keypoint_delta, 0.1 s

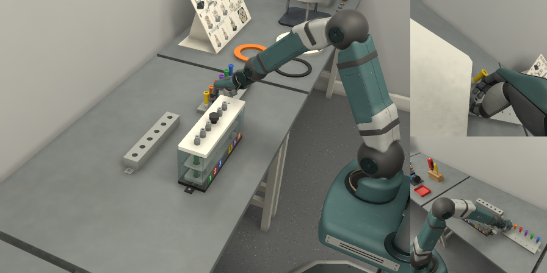R 75 895 1322, -5 100 5, -66 -7 74, 21, tips 15 29 124, 24 65 125, 6 65 125. Base. Camera 938, 1 62 79, 100 -2 0

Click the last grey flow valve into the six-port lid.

R500500500495499505505500494t500504500i500496500m500495500 B500500500
